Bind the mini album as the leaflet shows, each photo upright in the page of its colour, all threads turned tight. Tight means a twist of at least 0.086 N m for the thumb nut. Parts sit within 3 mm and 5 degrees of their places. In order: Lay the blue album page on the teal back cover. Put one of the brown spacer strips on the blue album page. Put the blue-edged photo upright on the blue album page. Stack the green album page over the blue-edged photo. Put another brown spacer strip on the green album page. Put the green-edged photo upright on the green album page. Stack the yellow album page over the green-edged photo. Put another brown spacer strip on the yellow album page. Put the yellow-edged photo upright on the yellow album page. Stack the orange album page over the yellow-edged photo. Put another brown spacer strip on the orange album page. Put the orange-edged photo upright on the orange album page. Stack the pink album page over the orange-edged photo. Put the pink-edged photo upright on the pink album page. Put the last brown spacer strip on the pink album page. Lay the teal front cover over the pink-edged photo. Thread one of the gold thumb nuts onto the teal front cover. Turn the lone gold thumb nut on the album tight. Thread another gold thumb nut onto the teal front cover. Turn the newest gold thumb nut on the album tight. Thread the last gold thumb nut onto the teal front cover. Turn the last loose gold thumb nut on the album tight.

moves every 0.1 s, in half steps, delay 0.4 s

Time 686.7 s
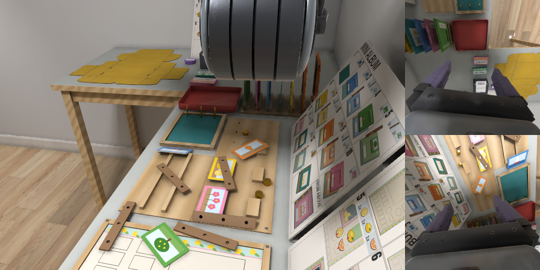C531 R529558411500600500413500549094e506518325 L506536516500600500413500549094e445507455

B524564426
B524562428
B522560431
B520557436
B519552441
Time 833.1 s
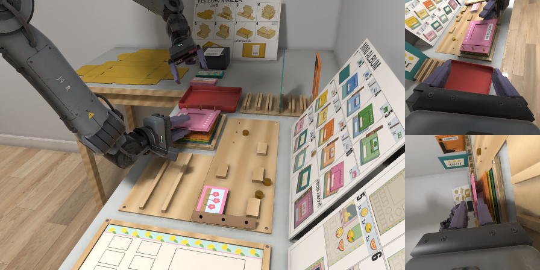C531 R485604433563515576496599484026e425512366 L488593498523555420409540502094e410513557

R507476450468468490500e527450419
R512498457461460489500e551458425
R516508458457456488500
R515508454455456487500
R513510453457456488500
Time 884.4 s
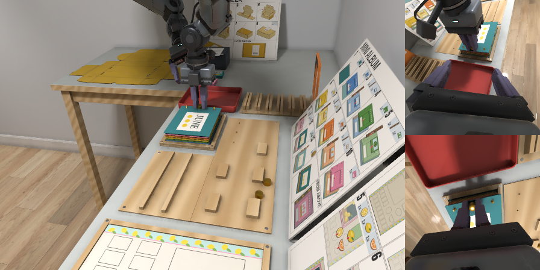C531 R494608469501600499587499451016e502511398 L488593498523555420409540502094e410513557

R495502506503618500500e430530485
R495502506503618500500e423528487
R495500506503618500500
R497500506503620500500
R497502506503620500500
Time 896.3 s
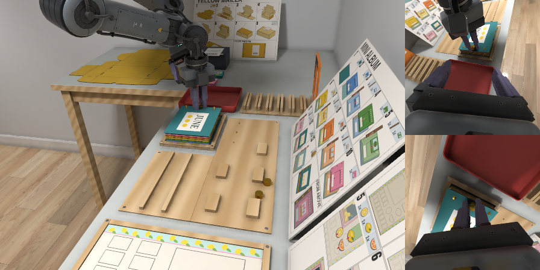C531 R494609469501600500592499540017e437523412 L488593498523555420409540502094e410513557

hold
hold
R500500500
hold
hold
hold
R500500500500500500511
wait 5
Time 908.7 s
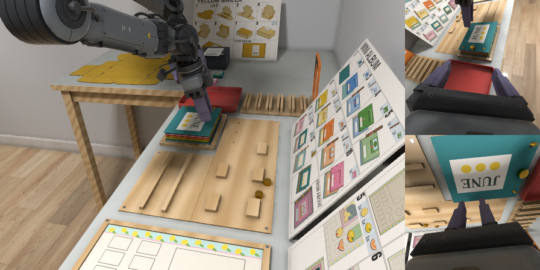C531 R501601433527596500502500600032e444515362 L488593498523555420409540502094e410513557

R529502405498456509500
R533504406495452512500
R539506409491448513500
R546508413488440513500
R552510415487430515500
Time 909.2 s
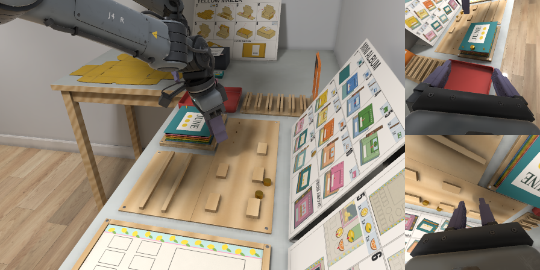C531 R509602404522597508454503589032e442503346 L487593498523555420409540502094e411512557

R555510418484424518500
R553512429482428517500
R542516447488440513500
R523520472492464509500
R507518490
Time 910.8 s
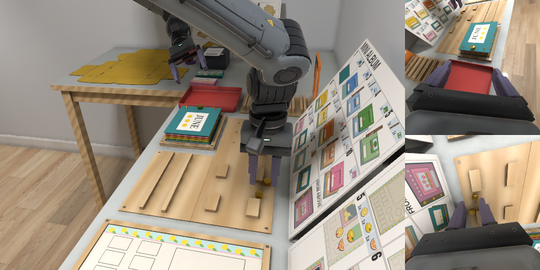C531 R527610375499600499403499523032e475497342 L488593498523555420409540502094e411512557

R500514500
R501512499
R500506500
hold
R500500500500500500493
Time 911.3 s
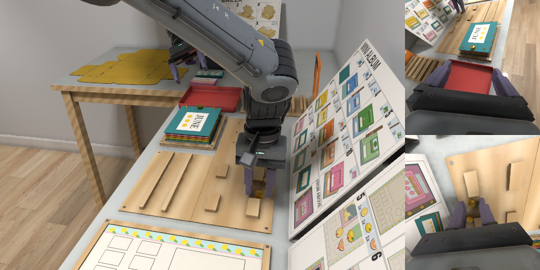C531 R526616375500600500403500524032e474500345 L487593498523555420409540502094e411512557

R500500500
hold
hold
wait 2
R500500500500500500493
hold
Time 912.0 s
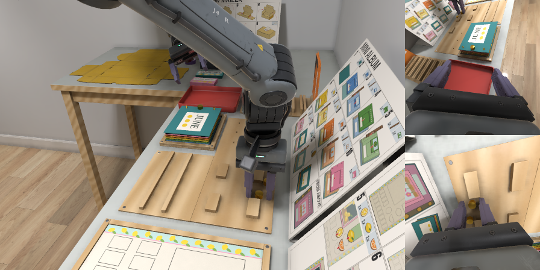C531 R526617375500600500403500524032e475500345 L487593498523555420409540502094e411512557

R500500500500500500493
hold
hold
hold
R500486500500500500493
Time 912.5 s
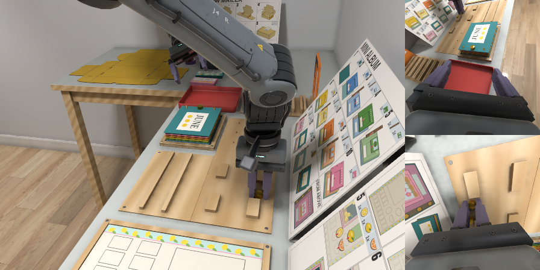C531 R526617375500600500403500524017e475500345 L487593498523555420409540502094e411512557

R500470500500498500500
R498460509500486500500
R491458522500470500500
R482468541500444500500
R476482556500420500500
R472490567500410500500
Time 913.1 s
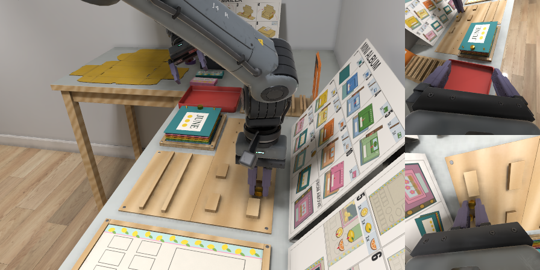C531 R526613376500600500403500522017e474497342 L487593498523555420409540502094e411512557

R472490567500410500500
R472490564500410500500
R472490564500410500500
R472490567501410501500
R474490565501410501500
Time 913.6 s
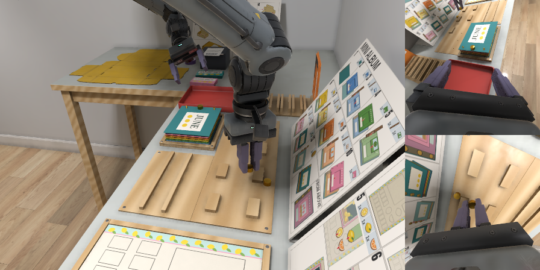C531 R519606391501600500413500450017e480494341 L487593498523555420409540502094e411512557

R474490565500410500500
R471490565500410500500
R471490565500410500500
R474490565500410500500
R474490565500408500500
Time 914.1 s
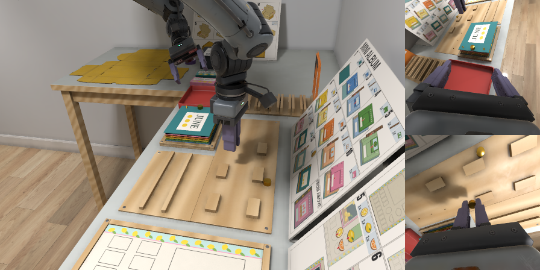C531 R512604407500600501473501404017e487496346 L488593498523555420409540502094e411512557

R472490564500410500500
R472490564500410500500e521522546
R471490565500410500500
R472490567500410500500
R474488565500410500500
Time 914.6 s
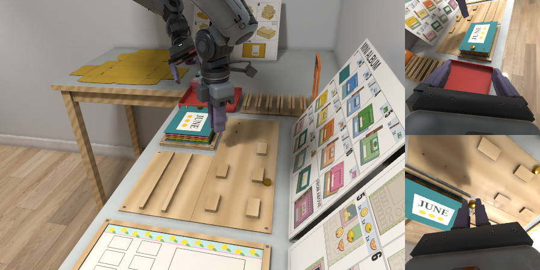C531 R503601427500600500563500422017e494501356 L488593498523555420409540502094e411512557

R474488565500410500500
R472490564500410500500
R471490565499408501500
R472490564499408501500
R472490567500410500500e519506574
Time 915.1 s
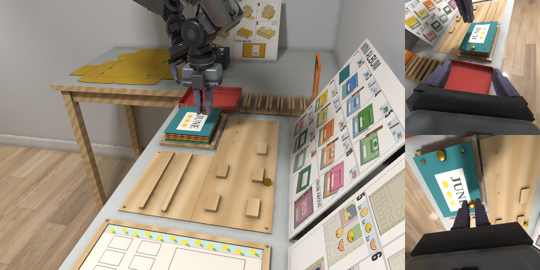C531 R496598443500600500599500490017e501505372 L488593498523555420409540502094e410513557

R474490565500412500500e515502576
R472494564500414500500e530486583
R477500555500424500500e544468588
R488510532500452500500e532474561
R496518510
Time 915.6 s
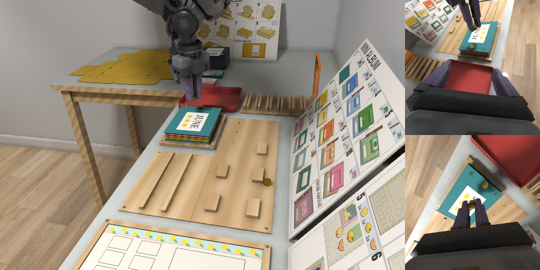C531 R488595461500600500572500569017e507507392 L488593498523555420409540502094e410513557

R499518499500498500500
R497512500
R499508501
R500506500e506494505
hold
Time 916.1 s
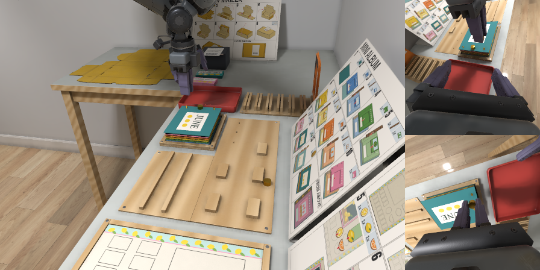C531 R484598470500600500534500594017e512503405 L487593498523555420409540502094e411513557

hold
hold
hold
hold
R500502500
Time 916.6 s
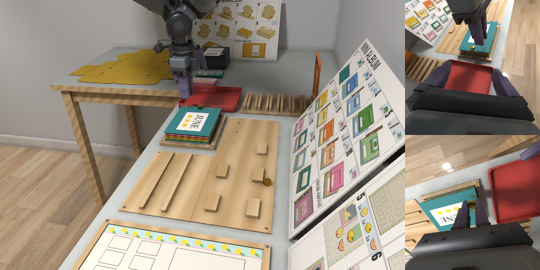C531 R484599470500600500534500594017e513502406 L487593498523555420409540502094e411512557

R499508501e505496507
R497510500e505494510
R500510500500498500500e505496507
R500512500e502498507
R499512501e502498507
R499510501e500498506
R499510501e502498507
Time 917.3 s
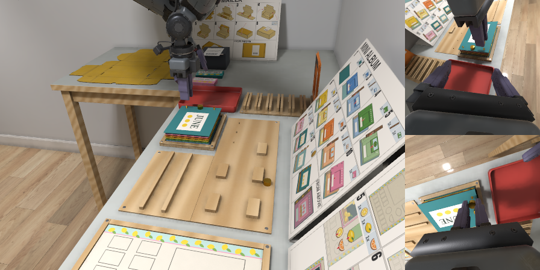C531 R484601470500600500533500594017e514501408 L488593498523555420409540502094e411512557

R499510501e502498507
R500510500e502498507
R500510500e503496508
R500510500e503494511
R500510500e503494511
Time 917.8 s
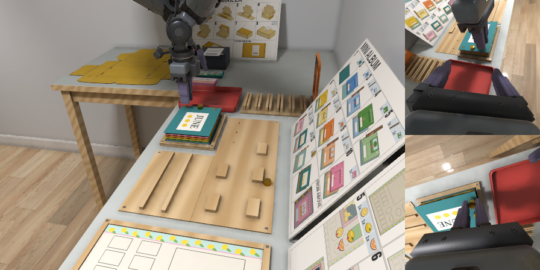C531 R484604471500600500533500594017e514501410 L488593498523555420409540502094e411513557

R500508500e505494512
R500506500e506494511
R500506500e505492510
Re502494507
hold
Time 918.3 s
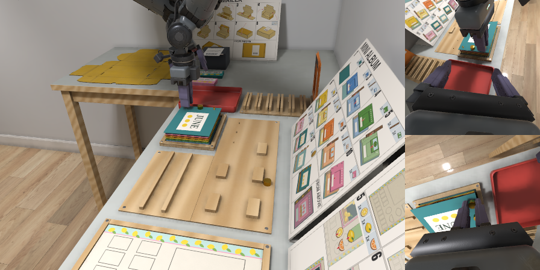C531 R484607470500600500533500594017e515499413 L488593498523555420409540502094e411513557

hold
R499502499500550500500
R497502497500600500500
R496502496501616501500
R494502497501618501500
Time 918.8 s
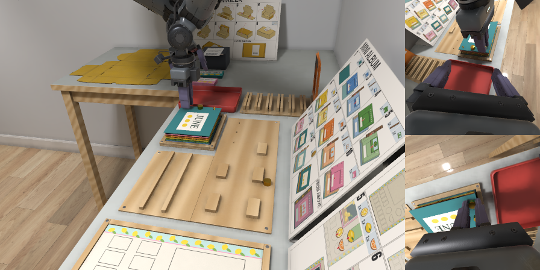C531 R484608471500600500537500593017e515498414 L488593498523555420409540502094e411512557

R494502497500620500500
R494502497499618501500e450540463
R493502499500618503500
R493502499500618500500
R492502500500618500500
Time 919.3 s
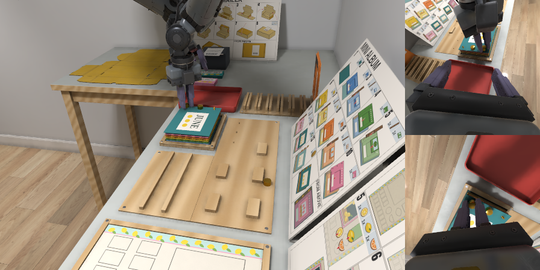C531 R483608470501600500598499520017e507507404 L488593498523555420409540502094e411512557

R493502502501618501500
R493502502501618501500e428532475
R495502503500620503500
R495502503500620503500
R495502503501618501500
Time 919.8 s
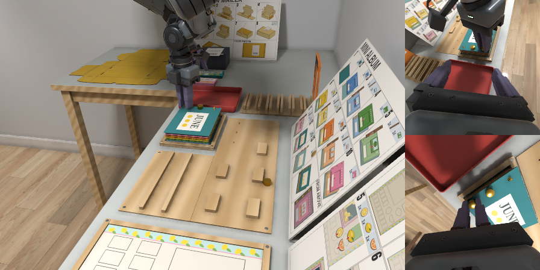C531 R483608470501600500561500421017e492516396 L488593498523555420409540502094e411512557

R496502504500618500500
R496502504499618501500
R497502503501618501500
R497502503501620501500
R499502501501620501500
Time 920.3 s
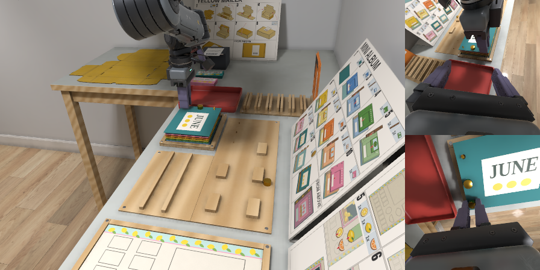C531 R483608471501600500455500411017e473523391 L488593498523555420409540502094e411513557

R499502501501618501500
R499502501501618501500
R500502500500618503500
R500502500500620503500
R499502499501620501500
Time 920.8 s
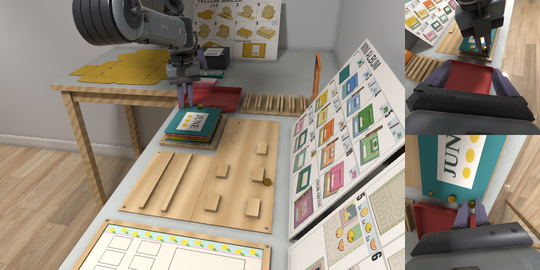C531 R483608472501600500400501501016e458524390 L488593498523555420409540502094e411513557

R500504497500618500500
R498504496500618500500
R498504496501618501500
R498504496501620501500
R496504496500620500500
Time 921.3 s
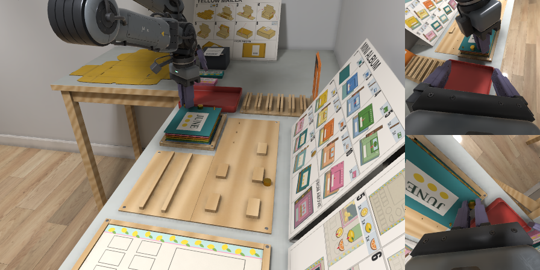C531 R484608471500600500457500590016e447524394 L488593498523555420409540502094e411513557

R496504496500618500500
R496504496501618501500
R494504495500610503500e471490536
R494504497499570501500e493498507
hold
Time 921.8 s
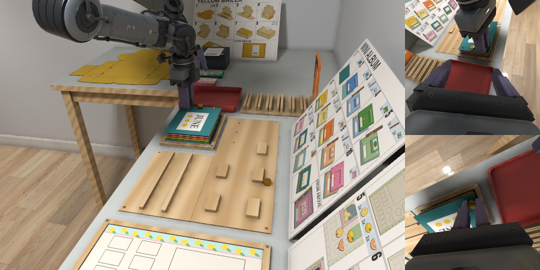C531 R484608470501600500571499571016e436523405 L488593498523555420409540502094e411513557

hold
hold
R499500501500500500500
hold
hold
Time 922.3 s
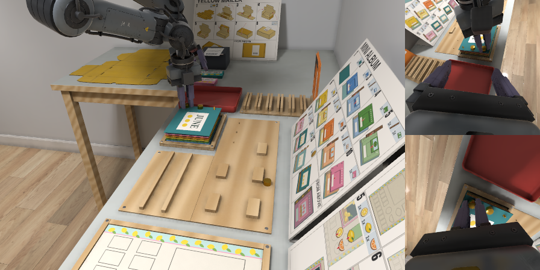C531 R483608470500600500593500535016e432522409 L488593498523555420409540502094e411513557

hold
hold
hold
hold
hold
R500500500500500500512
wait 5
R500500500500488500500
R497502500500446500500
R497502497500404500500
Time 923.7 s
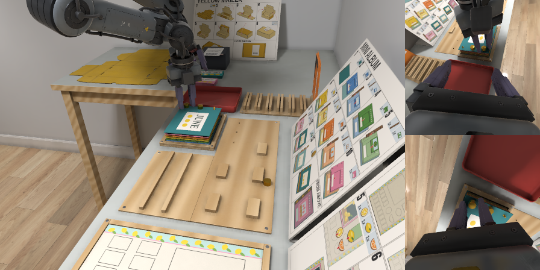C531 R483608470500600500594500535028e432522409 L487593498523555420409540502094e410513557

R497502497500386500500
R497500500500382500500
R499500501500382500500
R499500501499384501500
R499500501500384503500
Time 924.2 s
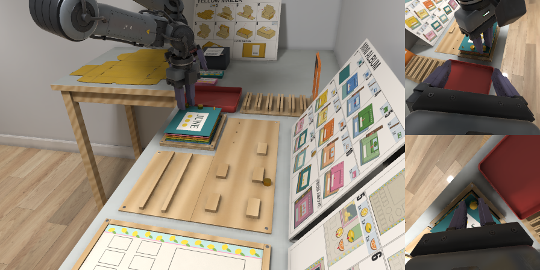C531 R483608470501600500556500583028e438524401 L488593498523555420409540502094e410513557

R499500501501384501500
R500500500500382500500
R500500500500384500500
R500500500501384501500
R499500501500384503500
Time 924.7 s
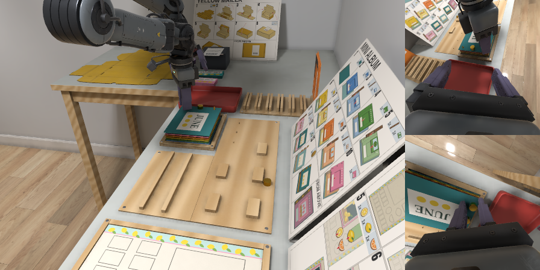C531 R482608470500600500449500586028e448524392 L487593498523555420409540502094e410513557

R500500503500384500500
R500500500500384500500e559496500
R499500499499384501500
R501500501499384501500
R499500501500384500500
